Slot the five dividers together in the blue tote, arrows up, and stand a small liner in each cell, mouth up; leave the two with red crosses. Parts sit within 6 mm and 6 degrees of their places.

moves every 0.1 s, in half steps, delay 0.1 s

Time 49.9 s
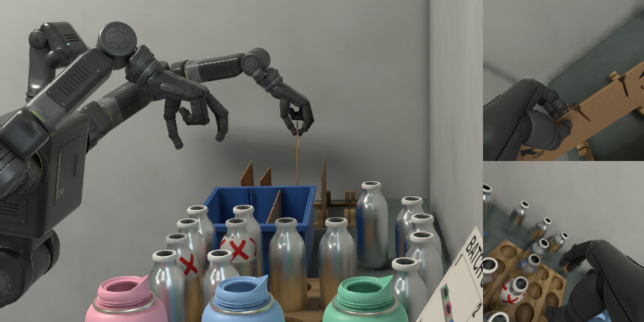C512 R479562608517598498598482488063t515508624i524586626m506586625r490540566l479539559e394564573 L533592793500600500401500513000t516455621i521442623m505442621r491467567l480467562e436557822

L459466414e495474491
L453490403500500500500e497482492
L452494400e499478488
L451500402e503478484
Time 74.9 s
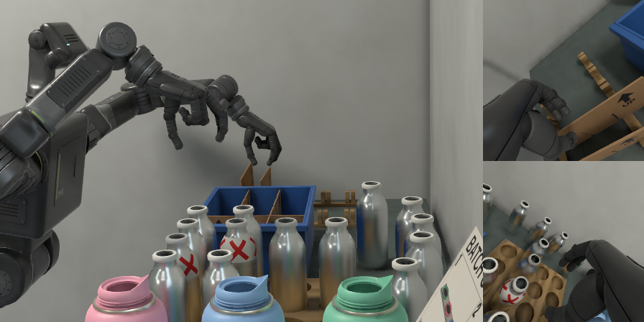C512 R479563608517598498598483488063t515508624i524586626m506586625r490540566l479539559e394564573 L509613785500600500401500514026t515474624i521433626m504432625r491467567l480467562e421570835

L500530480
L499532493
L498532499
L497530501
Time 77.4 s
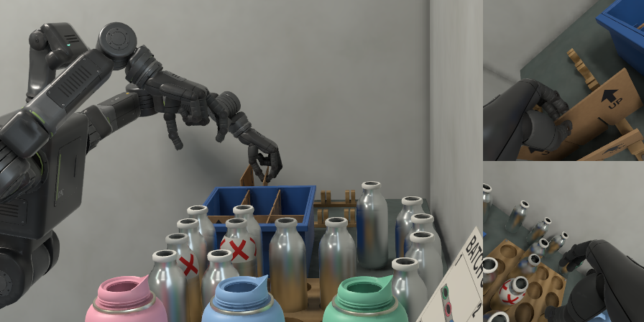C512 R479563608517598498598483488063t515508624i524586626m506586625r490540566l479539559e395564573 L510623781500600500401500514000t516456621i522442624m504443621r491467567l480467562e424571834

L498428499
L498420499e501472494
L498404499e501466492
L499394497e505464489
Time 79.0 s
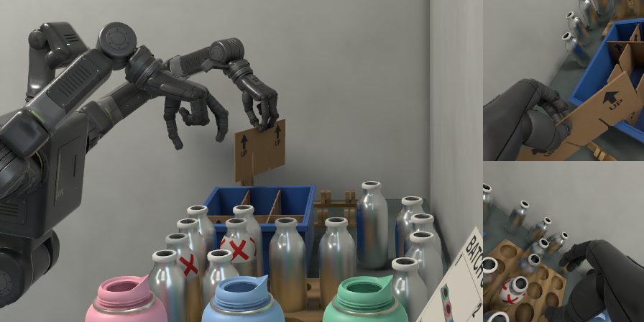C512 R479563607517598498598482488063t515508624i524586626m506586625r490540566l479539559e394564573 L508584753503600497425504566000t516456621i523442624m504443621r491467567l480467562e434556823

L494498438497538497500
L492500438497538497500
L493498436496536498500
L493498436496536498500
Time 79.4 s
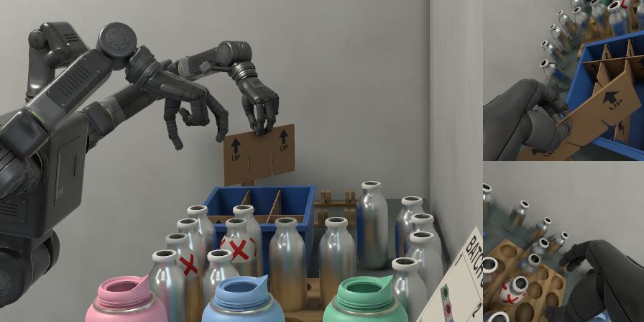C512 R479563607517598498598483488063t515508624i524586626m506586625r490540566l479539559e394564573 L507584741503600495444506583000t516456621i523442624m504443621r491467567l480467562e441557818

L494500438499538497500e536496459
L494500438499538497500
L494498438497538497500
L492498438496538498500
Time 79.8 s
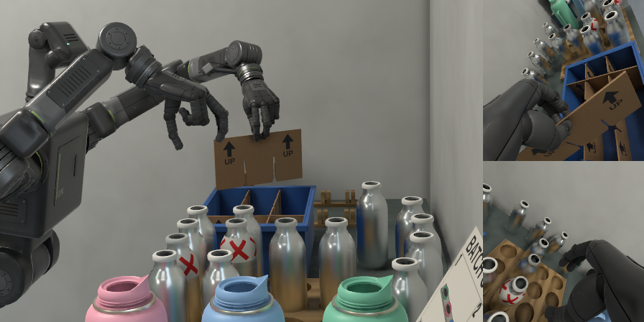C512 R479563607517598498598482488063t515508624i524586626m506586625r490540566l479539559e394564573 L506584725503600492472508596000t516456621i523442624m504443621r491467567l480467562e449556809

L494498438497538497500
L494498438497536497500
L495498443497536497500e535502441
L494498449496536498500
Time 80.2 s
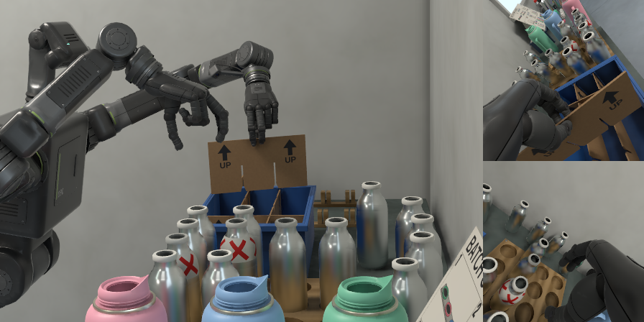C512 R479563607517598498598483488063t515508624i524586626m506586625r490540566l479539559e394564573 L506584712502599490500510599000t516456621i523442624m504443621r491467567l480467562e457559798

L495498456498530499500
L495498461499520497500
L495498476499510497500
hold
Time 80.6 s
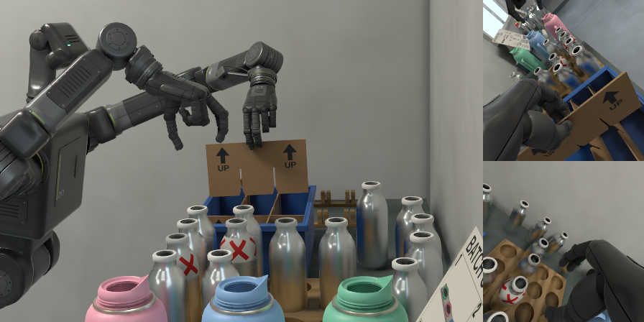C512 R479563607517598498598483488063t515508624i524586626m506586625r490540566l479539559e394564573 L505584702502599488519511598000t516456621i523442624m504443621r491467567l480467562e462559787

hold
hold
hold
hold
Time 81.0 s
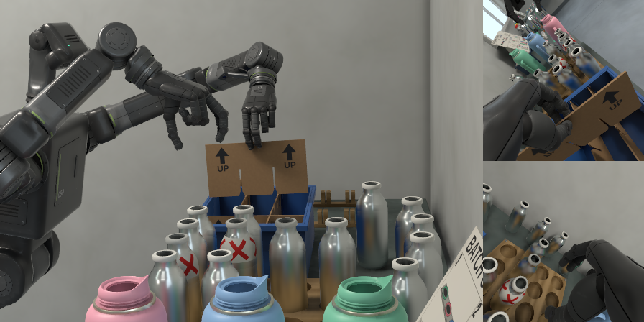C512 R479563607517598498598482488063t515508624i524586626m506586625r490540566l479539559e394564573 L505584702502599488519512597000t516456621i523442624m504443621r491467567l480467562e463560786

L498498504
L499498506
hold
hold
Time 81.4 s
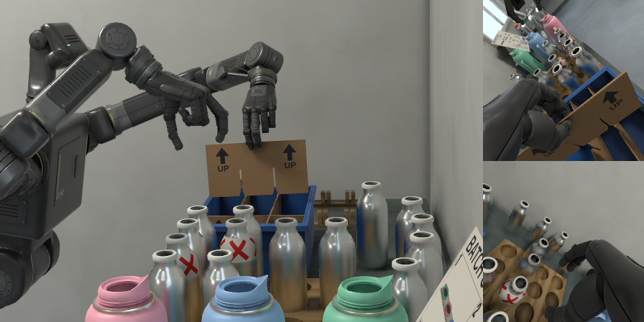C512 R479563607517598498598483488063t515508624i524586626m506586625r490540566l479539559e394564573 L505584702502599488519511597000t516456621i523442624m504443621r491467567l480467562e463560786

hold
L490502502502504496500
L485508504503506493500
L488514503501504492500
L492516503
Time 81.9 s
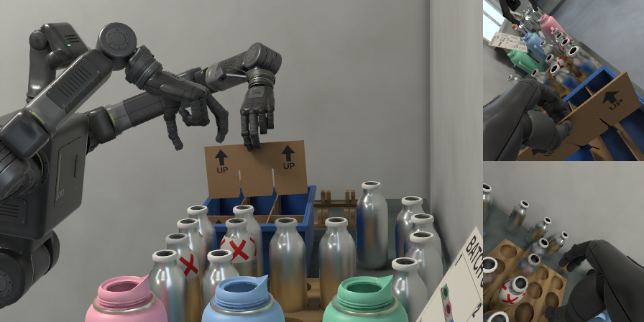C512 R479563607517598498598483488063t515508624i524586626m506586625r490540566l479539559e394564573 L504586702504599489522510597000t516456621i523442624m504443621r491467567l480467562e462560787

L497518503500500500500
L497518503
L495516502501500503500e499502502
L495514502
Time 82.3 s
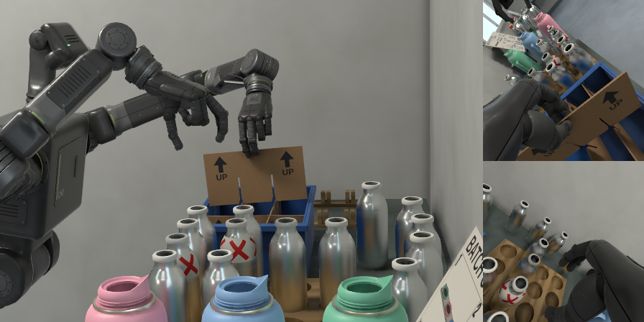C512 R479563607517598498598482488063t515508624i524586626m506586625r490540566l479539559e394564573 L503590703505599489522509597000t516456621i523442624m504443621r491467567l480467562e462562789

L499512502500500504500
L504518502499500506500
L506516501500500504500
L505516502500500504500
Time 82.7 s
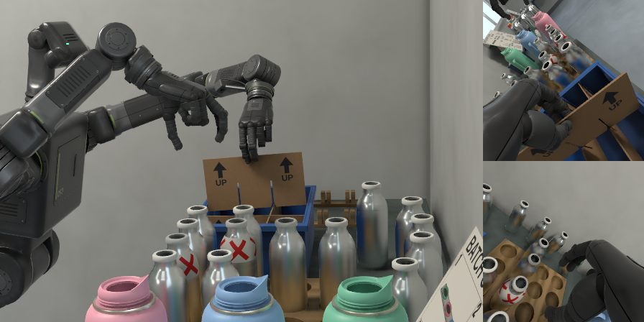C512 R479563607517598498598482488063t515508624i524586626m506586625r490540566l479539559e394564573 L503593702502599490522510597000t516456621i523442624m504443620r491467567l480467562e463563788

L504516502500500504500
L504516502500500504500
L502510501
hold
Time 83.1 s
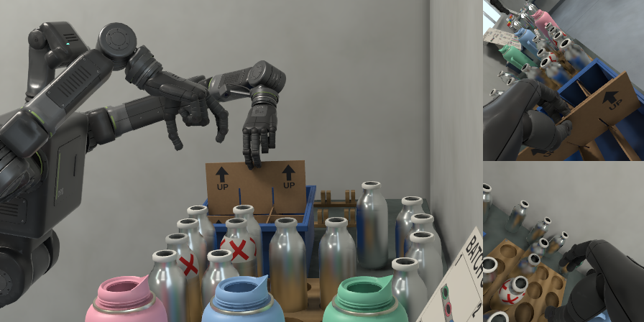C512 R479563607517598498598483488063t515508624i524586626m506586625r490540566l479539559e394564573 L504596702499599490522510597000t516456621i523442624m504443620r491467567l480467562e464565787

hold
hold
L498512504
L499526502
L499540502
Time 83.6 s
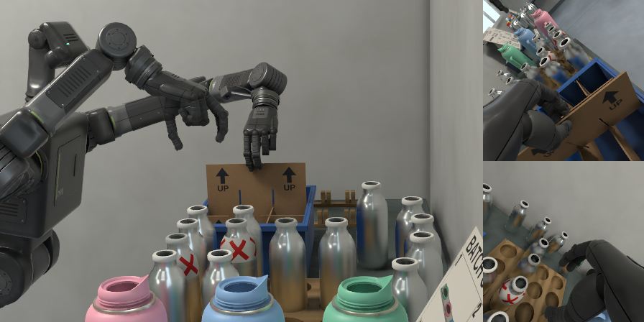C512 R479563607517598498598482488063t515508624i524586626m506586625r490540566l479539559e394564573 L504597702498599490522510597000t516456621i523442624m504443620r491467567l480467562e464566787

L499546502e502516505
L499552502
L499556502
L498558504
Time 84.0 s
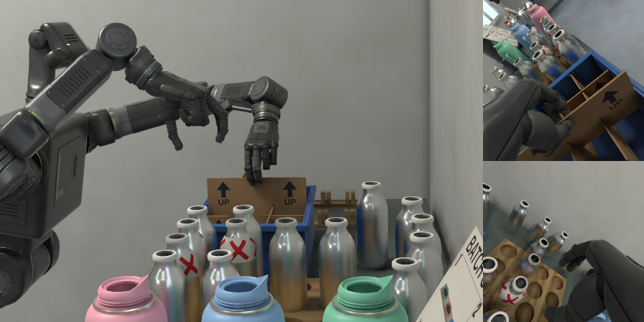C512 R479563607517598498598483488063t515508624i524586626m506586625r490540566l479539559e394564573 L505606702498599490522510597000t516456621i523442624m504443620r491467567l480467562e464570788

L500556504
L500550504
L500542504
L500532504e503510497
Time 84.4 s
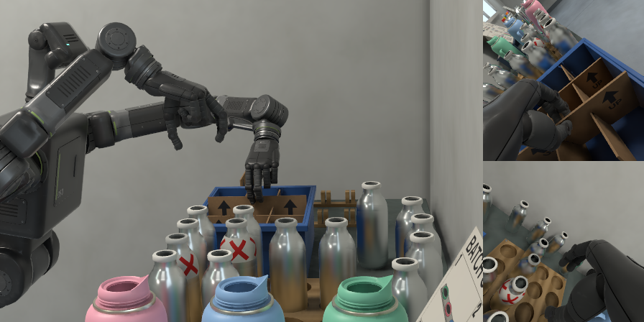C512 R479563607517598498598482488063t515508624i524586626m506586625r490540566l479539559e394564573 L504618702498599490522510597000t516456621i523442624m504443620r491467567l480467562e465576789

L500526504
L500516504
hold
hold
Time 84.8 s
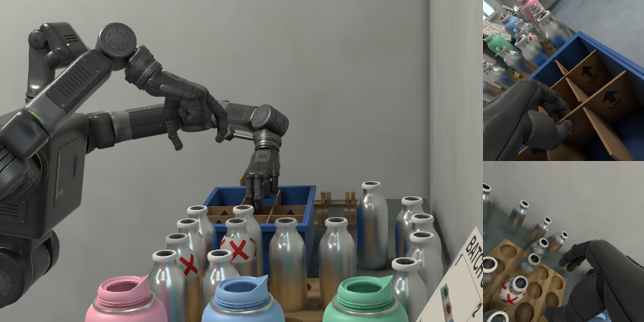C512 R479563607517598498598483488063t515508624i524586626m506586625r490540566l479539559e394564573 L504623702498599490522510597000t516455621i523442624m504443621r491467567l480467562e465577789

Lt502505500i499497500m500497500
Lt503505500m501497500
Lt504505500
Lt501507501i499497500m501497499
Lt498506501i500497500
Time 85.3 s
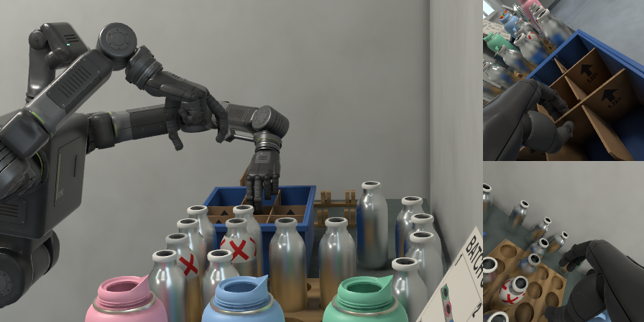C512 R479563607517598498598483488063t515508624i524586626m506586625r490540566l479539559e394564573 L505624702498599490522510597006t519460621i522438624m505440621r491467567l480467562e465578789

Lt497504501i501497500m499497499
Lt497503501i501497500m499496501
Lt498505502i500496501m499496502
Lt498506502i499497501m500499501
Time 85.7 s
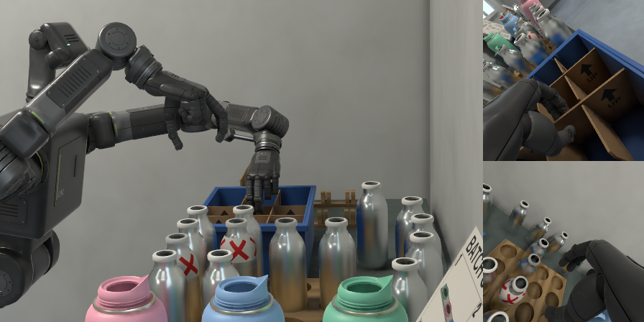C512 R479563607517598498598482488063t515508624i524586626m506586625r490540566l479539559e394564573 L505623702498599490522510597014t517465622i522435624m504437620r491467567l480467562e465578790

Lt499506501i499499501m500501501
Lt499504501
Lt500503500m500501501
L497492501m500500501
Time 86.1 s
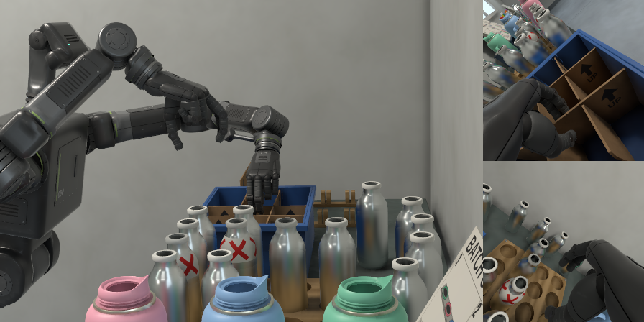C512 R479563607517598498598482488063t515508624i524586626m506586625r490540566l479539559e394564573 L505623702498599490522510597023t515472624i521432625m504435621r491467567l480467562e465577789

L497466501t500501500
L498438505m500499501
L497434523500492500500m500499501
L494446543502482501500m500499501e478464540
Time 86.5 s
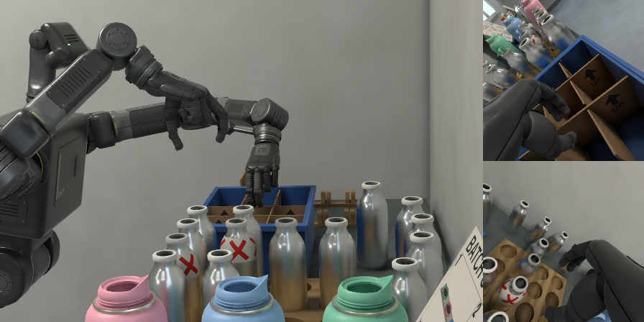C512 R479563607517598498598483488063t515508624i524586626m506586625r490540566l479539559e394564573 L505617702498599490522510597025t515474624i521433625m504435623r491467567l480467562e465575789

L495464557502472501500m500499501
L493480560501466503500m500499501
L493492565501464503500m500499501
L494492569502464501500m500499501
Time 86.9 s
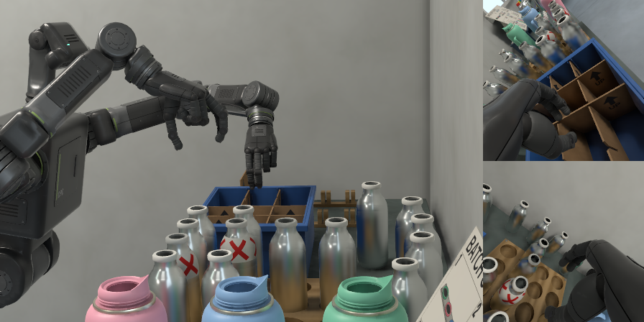C512 R479563607517598498598482488063t515508624i524586626m506586625r490540566l479539559e394564573 L504609711499600491507509599026t515474624i521433625m504434624r491467567l480467562e459569800

L494494569502464501500e454486560
L493492571502464501500
L492492568502464501500
L492494568503464503500
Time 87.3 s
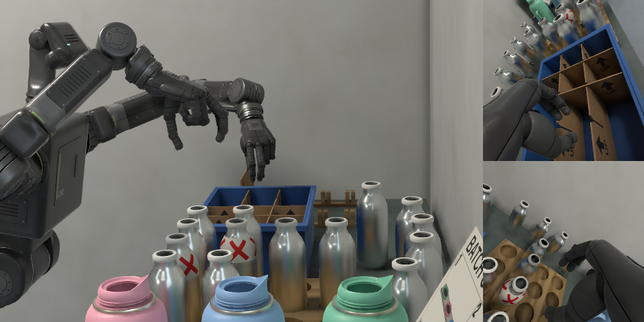C512 R479563607517598498598482488063t515508624i524586626m506586625r490540566l479539559e394564573 L503608727501600492476508597026t515474624i521433625m504433625r491467567l480467562e449567814

L494494569503464503500
L494494569502464501500
L494494569502464501500e450500539
L491496570504464502500e452498534
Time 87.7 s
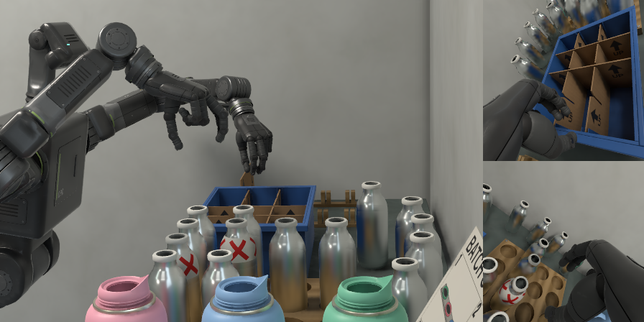C512 R479563607517598498598483488063t515508624i524586626m506586625r490540566l479539559e394564573 L501607742501600494451506587026t515474624i521433625m504433625r491467567l480467562e438567824

L492496568504464502500
L492498568502464501500
L494502569502464501500
L494502569504464502500
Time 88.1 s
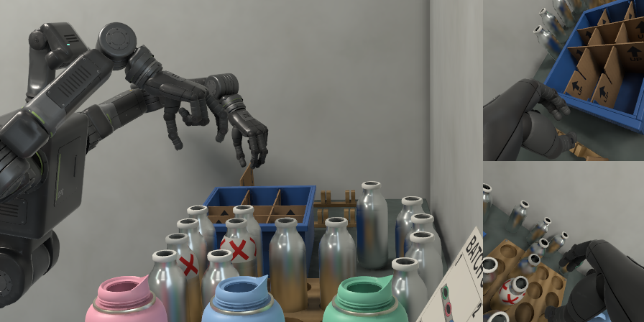C512 R479563607517598498598483488063t515508624i524586626m506586625r490540566l479539559e394564573 L500607757502600495430505571026t515474624i521433625m504433625r491467567l480467562e428568831

L492504567503464503500
L492504567504464502500
L494504569502464501500
L492502568502464501500
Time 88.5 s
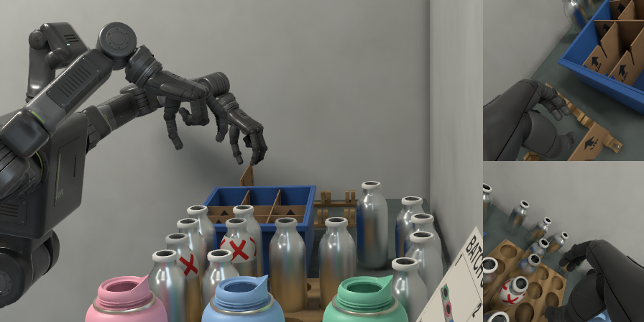C512 R479563608517598498598482488063t515508624i524586626m506586625r490540566l479539559e394564573 L499608771501600497413502549026t515474624i521433625m504433625r491467567l480467562e419572836

L492504568504462502500
L492504567504464502500
L495504557502470501500
L496502544502476501500
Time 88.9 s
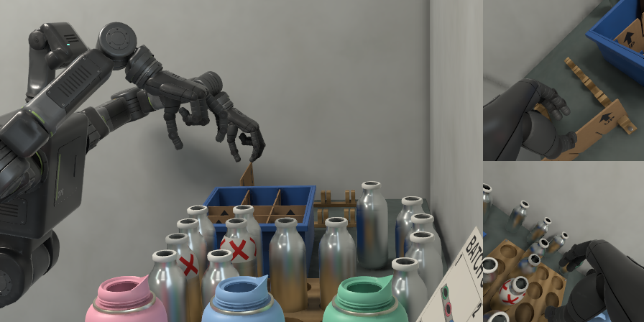C512 R479563608517598498598483488063t515508624i524586626m506586625r490540566l479539559e395564573 L497609786501600499403501524026t515474624i521433625m504433625r491467567l480467562e412577839

L496500524502486501500
hold
hold
hold
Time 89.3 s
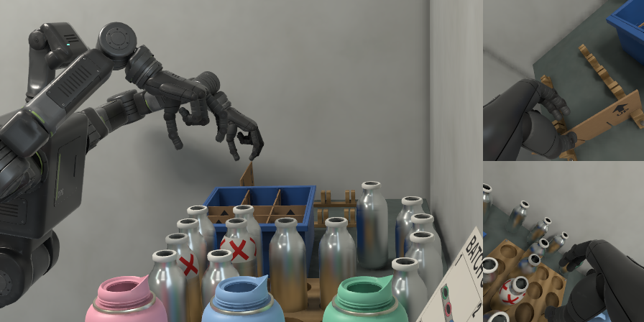C512 R479563608517598498598482488063t515508624i524586626m506586625r490540566l479539559e395564573 L497610792500600500401500513026t515474624i521433625m504433625r491467567l480467562e410578840

hold
hold
L499498497
hold
hold
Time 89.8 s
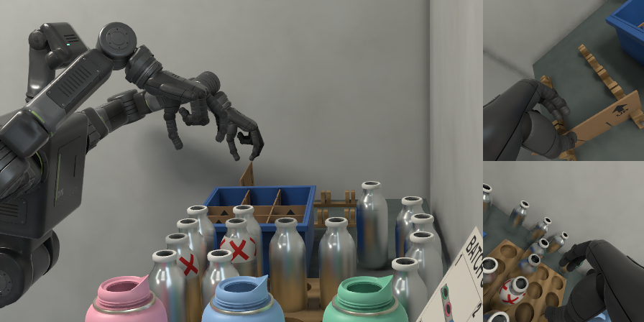C512 R479563608517598498598482488063t515508624i524586626m506586625r490540566l479539559e395564573 L497610792500600500401500513026t515474624i521433625m504433625r491467567l480467562e410578840

hold
L497518501
L497536501
L497542501
L498538499
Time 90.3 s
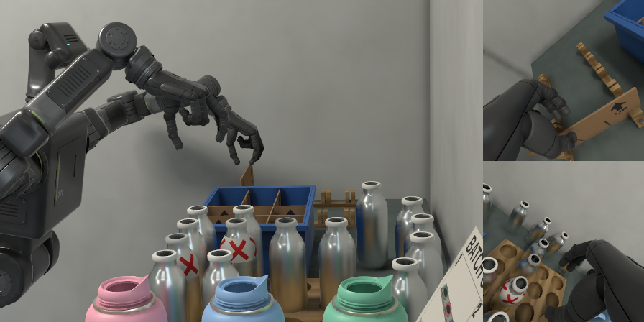C512 R479563608517598498598482488063t515508624i524586626m506586625r490540566l479539559e395564573 L497613792500600500401500513026t515474624i521433625m504433625r491467567l480467562e409579840

L498534499
L498532499
L498520499
hold
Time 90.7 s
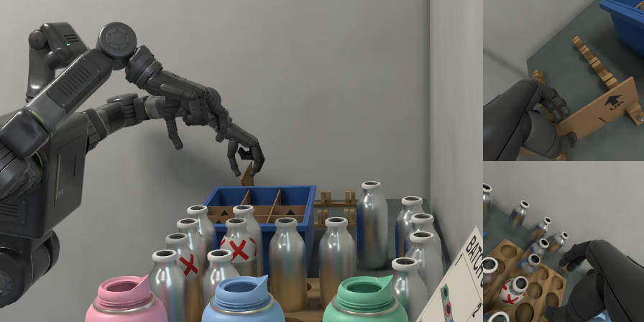C512 R479563608517598498598482488063t515508624i524586626m506586625r490540566l479539559e395564573 L497622792500600500401500513026t515474624i521433625m504433625r491467567l480467562e408581841

hold
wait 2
Lt499495500i500503500m500503501
Lt500490499i501506499m500506498
Lt500488497
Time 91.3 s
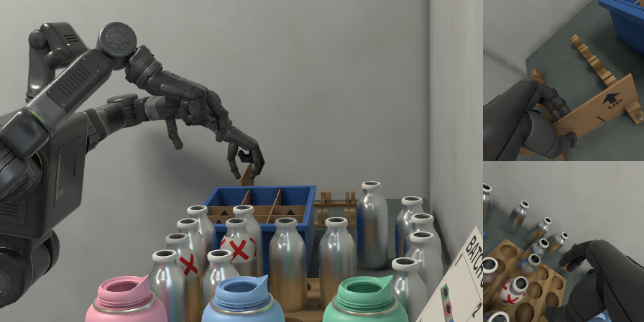C512 R479563608517598498598482488063t515508624i524586626m506586625r490540566l479539559e395564573 L497623792500600500401500513025t515473624i521433625m504433625r491467567l480467562e408581841

Lt501488497i500506498m500506498
Lt502489497i500506498m500505498
Lt502491498i500506498m500505497
Lt502492498i500506498m501505497
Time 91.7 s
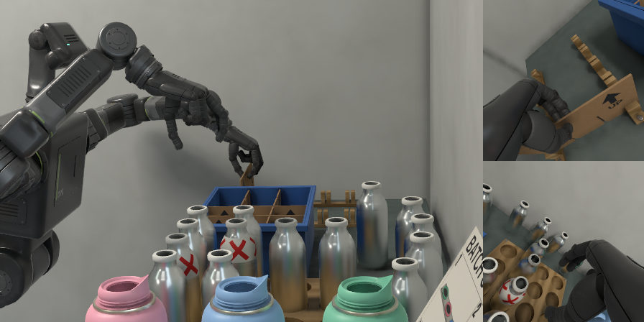C512 R479563608517598498598482488063t515508624i524586626m506586625r490540566l479539559e395564573 L497623792500600500401500513003t516459621i522441623m504441623r491467567l480467562e408581841

Lt501491497m501505497
Lt501489496i499505498m501505497
Lt501489495m500505497
Lt501489495
hold
L499494502
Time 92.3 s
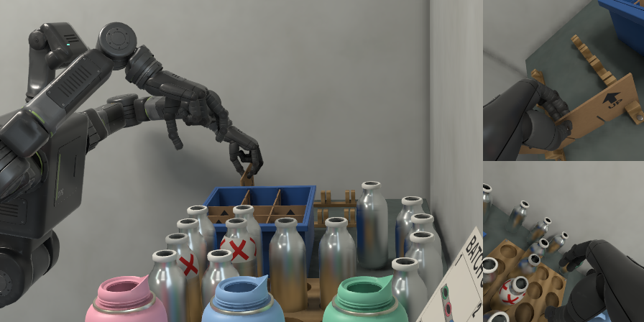C512 R479563608517598498598482488063t515508624i524586626m506586625r490540566l479539559e395564573 L497623792500600500401500513000t516456621i522442623m505442621r491467567l480467562e408581841

L499472502
L498446499
L496430498
L498422499e511478494
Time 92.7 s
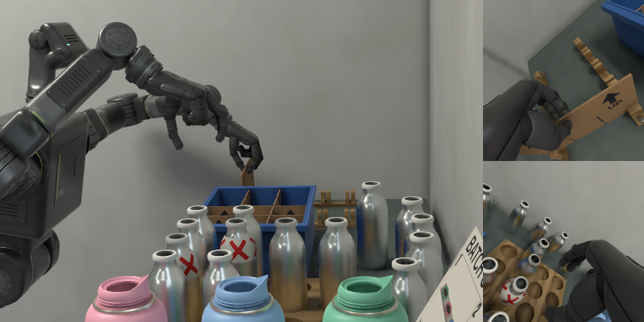C512 R479563608517598498598483488063t515508624i524586626m506586625r490540566l479539559e395564573 L497619792500600500401500513000t516456621i522442623m504442621r491467567l480467562e409580840

L500408496500502500500e517468490
L501396487500506500500e524460486
L502400470501516503500
L505410454502526501500
